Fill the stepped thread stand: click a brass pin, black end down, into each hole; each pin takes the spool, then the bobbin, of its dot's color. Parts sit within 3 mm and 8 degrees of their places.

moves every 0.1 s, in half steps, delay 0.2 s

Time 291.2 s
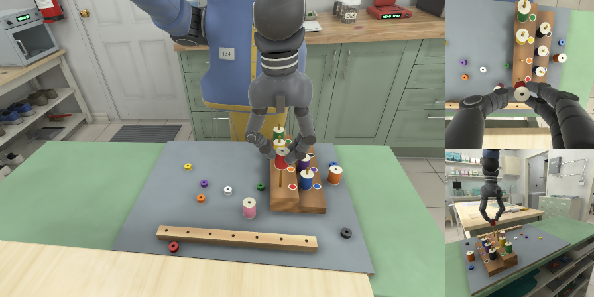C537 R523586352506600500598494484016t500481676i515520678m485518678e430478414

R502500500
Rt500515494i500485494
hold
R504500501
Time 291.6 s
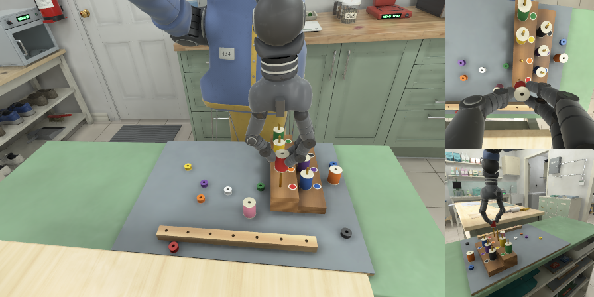C537 R523587352506600500598494484016t500481676i515520678m485518678e430479414

R504510501
R502524502
R502538502e500520488
R502546500
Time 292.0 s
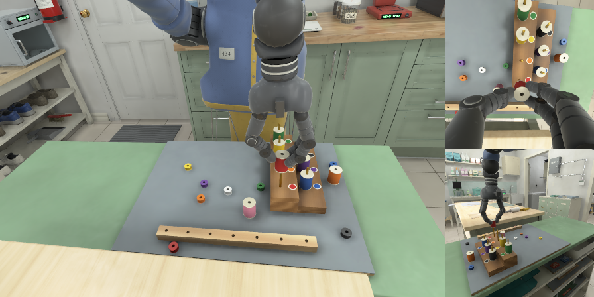C537 R524589352506600500598494484016t500481676i515520678m485518678e430480413

R504544501
R504536503
R502524502
R502512502
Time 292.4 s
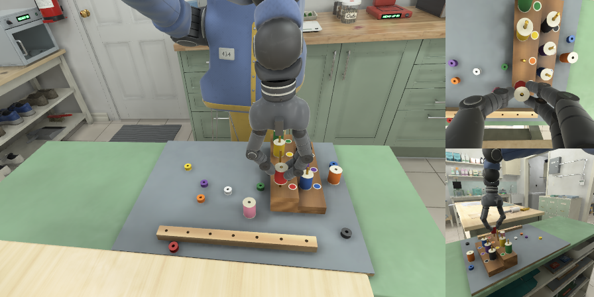C537 R524599352506600500598494484016t500481676i515520678m485518677e429485410

hold
hold
R502498500
hold
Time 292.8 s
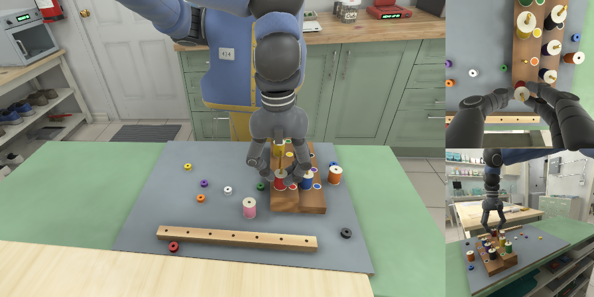C537 R524602352506600500598494484016t500481676i515520678m485518677e429487409

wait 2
R502494500t500508497i500493497m500494498
R502492500t500499500i500499500m500499500
Rt500498500i500501500m500501500
R504496503t500498500i500503500m500503500
R504488503t500497500i500504500m500504500
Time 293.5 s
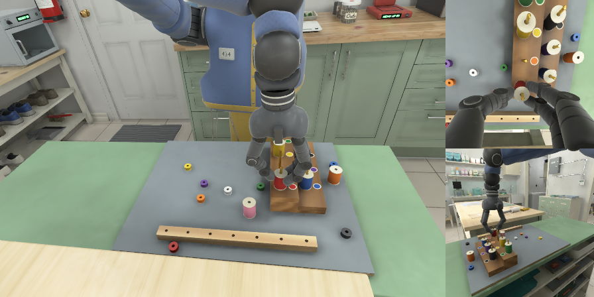C537 R524601352506600500598494484018t500479676i515521678m485518678e429486409

R502478500t500495500i500506500m500507500
R502464500t500494500i500505500m500507500
R504454503500502500500t500496500i500502500m500505500e507474514
R513450507500510502500
